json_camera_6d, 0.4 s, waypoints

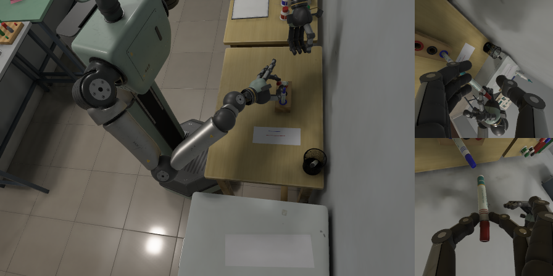R 273 -207 1085, 78 -37 51, -44 -90 2, 11, tips 0 -15 144, 23 78 145, 0 14 146, -23 84 143. L 368 -340 1085, 19 94 27, 24 23 -94, 40, tips 0 30 145, 23 -28 147, 0 -28 147, -23 -28 147. Base. Camera 1180, -19 -44 -88
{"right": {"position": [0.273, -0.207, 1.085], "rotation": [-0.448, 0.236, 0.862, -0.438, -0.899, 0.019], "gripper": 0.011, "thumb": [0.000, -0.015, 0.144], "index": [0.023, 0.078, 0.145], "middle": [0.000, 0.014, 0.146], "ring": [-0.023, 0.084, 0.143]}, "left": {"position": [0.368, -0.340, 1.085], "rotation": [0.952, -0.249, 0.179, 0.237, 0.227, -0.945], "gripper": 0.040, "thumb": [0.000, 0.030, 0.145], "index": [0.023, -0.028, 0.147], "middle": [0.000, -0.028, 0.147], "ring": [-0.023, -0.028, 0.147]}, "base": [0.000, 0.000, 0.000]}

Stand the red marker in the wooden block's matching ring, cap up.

{"right": {"position": [0.294, -0.272, 1.140], "rotation": [-0.441, 0.616, 0.652, -0.595, -0.745, 0.302], "gripper": 0.000, "thumb": [0.000, -0.002, 0.139], "index": [0.023, 0.078, 0.145], "middle": [0.000, -0.006, 0.137], "ring": [-0.023, 0.089, 0.139]}, "left": {"position": [0.367, -0.340, 1.086], "rotation": [0.954, -0.241, 0.177, 0.233, 0.230, -0.945], "gripper": 0.040, "thumb": [0.000, 0.030, 0.145], "index": [0.023, -0.029, 0.147], "middle": [0.000, -0.028, 0.147], "ring": [-0.023, -0.028, 0.146]}, "base": [0.000, 0.000, 0.000]}
